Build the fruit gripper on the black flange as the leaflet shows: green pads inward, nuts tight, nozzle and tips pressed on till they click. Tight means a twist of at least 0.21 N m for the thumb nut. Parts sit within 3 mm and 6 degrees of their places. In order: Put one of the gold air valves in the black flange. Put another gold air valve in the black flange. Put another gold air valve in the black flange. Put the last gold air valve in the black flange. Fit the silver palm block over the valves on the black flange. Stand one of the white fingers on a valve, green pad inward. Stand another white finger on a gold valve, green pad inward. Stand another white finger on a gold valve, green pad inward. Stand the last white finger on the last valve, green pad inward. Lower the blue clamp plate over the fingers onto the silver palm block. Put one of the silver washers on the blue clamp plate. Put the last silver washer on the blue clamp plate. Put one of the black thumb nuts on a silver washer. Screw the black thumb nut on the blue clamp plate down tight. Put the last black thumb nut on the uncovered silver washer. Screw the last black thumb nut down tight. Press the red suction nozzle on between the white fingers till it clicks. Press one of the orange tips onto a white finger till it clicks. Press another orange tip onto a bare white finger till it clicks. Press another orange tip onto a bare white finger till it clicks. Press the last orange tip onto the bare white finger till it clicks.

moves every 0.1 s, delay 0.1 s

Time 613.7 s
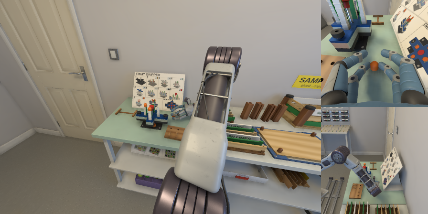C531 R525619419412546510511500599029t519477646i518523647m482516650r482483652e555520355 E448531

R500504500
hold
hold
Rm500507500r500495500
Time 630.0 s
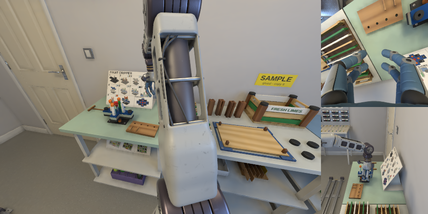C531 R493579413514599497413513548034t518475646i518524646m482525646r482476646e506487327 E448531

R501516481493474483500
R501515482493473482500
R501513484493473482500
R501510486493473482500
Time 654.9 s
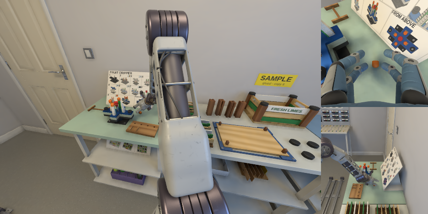C531 R462615434446564555571500571043t518471646i518530646m482524647r482476647e506499343 E448531

R504503498509501509500
R503503497510501509500
R503505497508501509500
R502506498507501507500
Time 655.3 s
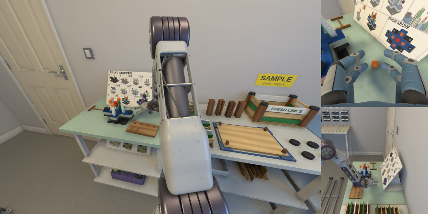C531 R463616433440550562572500570043t518471646i518530646m482524647r482476647e508502347 E448531

R502506499505501505500
R501505499503500503500
R501503499502500502500
hold
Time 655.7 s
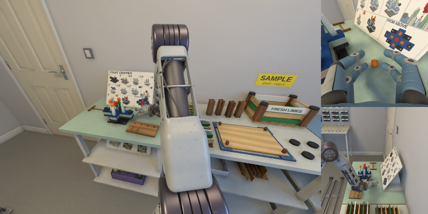C531 R464618432438543565572500569043t518471646i518530646m482524647r482476647e508505351 E448531

hold
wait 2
R497503503
R495507505
R495510506
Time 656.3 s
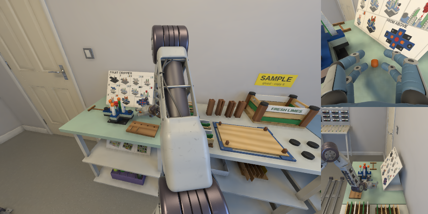C531 R464618433438543565572500569043t518471646i518530646m482524647r482476647e508506351 E448531

R496508505
R497505503
hold
hold
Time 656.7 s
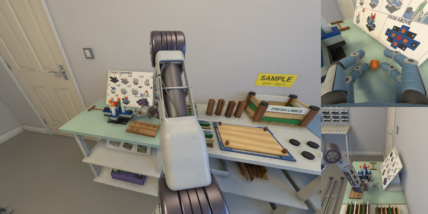C531 R462622435437543565572500569043t518471646i518530646m482524647r482476647e507509354 E448531

R499500501
R499501502
hold
hold
hold
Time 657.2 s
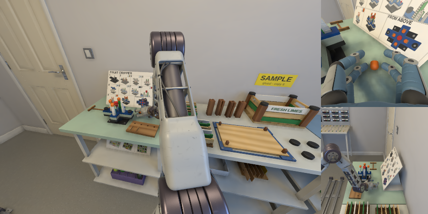C531 R461622435438543565572500569043t518471646i518530646m482524647r482476647e507509354 E448531

Rm500491500r500509500
hold
Rm500491500r500509500
Rm500491499r500509499
Rm500490499r500510499
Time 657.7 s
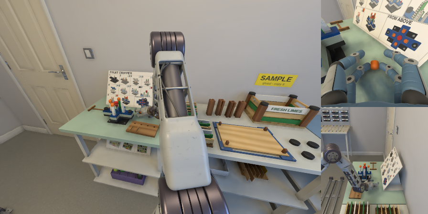C531 R461622435438543565572500569043t518471646i518530646m482517648r482483648e507509354 E448531

Rm500490499r500510499
Rm500489498r500511498
Rm500489497r500512497
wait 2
R499496500498500499500
R499491501497500497500
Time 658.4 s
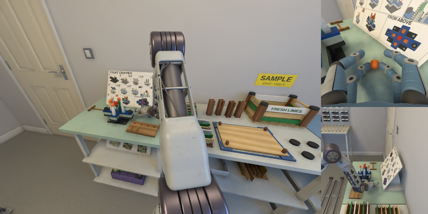C531 R461622435438543565572500569043t518471646i518530646m482517649r482484649e507509354 E448531

R498488501494500494500
R497490501491500492500
R497491502488500490500
R497494502487500488500
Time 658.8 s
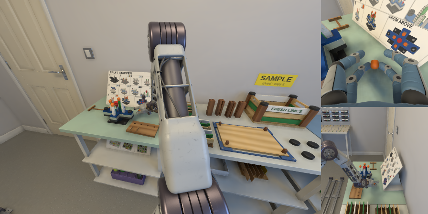C531 R460618435443557559572501569043t518471646i518530646m482516649r482484649e505502347 E448531

R497495502488500489500
R498497501490500491500
R499499501491500492500
R498499501492500493500
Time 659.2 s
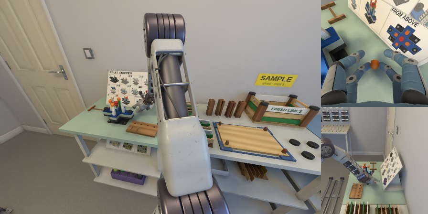C531 R460617436451571551572501569043t518471646i518530646m482516649r482484649e504500344 E448531

R498499501493500494500
R499499501494500494500
R499500500494500494500
R499500500495500495500
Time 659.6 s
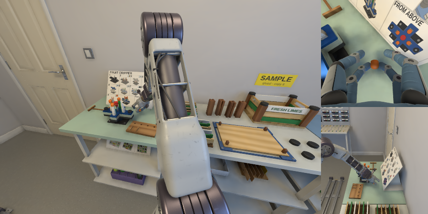C531 R460616436458580543572501569043t518471646i518530646m482517649r482484649e502500343 E448531

R499501500494500495500
R499500501494500494500
R499500501493500493500
R499500501492500493500
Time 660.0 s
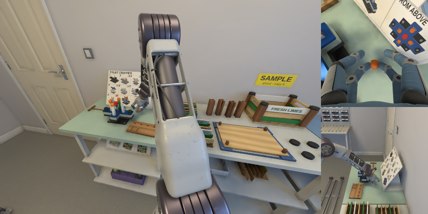C531 R459617436464585537572500569043t518471646i518530646m482517649r482484649e500500344 E448531

R498501501490500491500
R498500502488500489500
R498500502486500487500
R498502502485500486500
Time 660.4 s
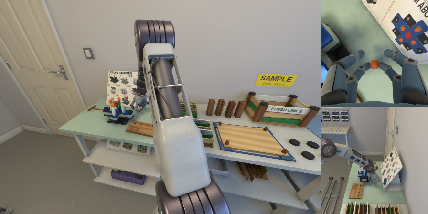C531 R459617436478595521572501569043t518471646i518530646m482517649r482484649e496505347 E448531

R497503502486500486500
R498503502487501487500
R499503501488501489500
R499504501490500490500
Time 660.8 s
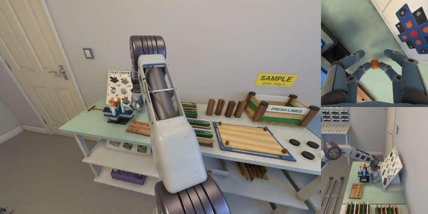C531 R458618436494600505573501569043t518471646i518530646m482517649r482484649e491512352 E448531

R499505501492500492500
R498506501493500494500
R499506501495500496500
R499505500497499497500
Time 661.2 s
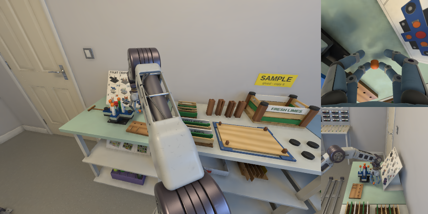C531 R458620437505600494573501569043t518471646i518530646m482517649r482484649e487521358 E448531

R499502500498500498500
R500502500499500499500
hold
hold
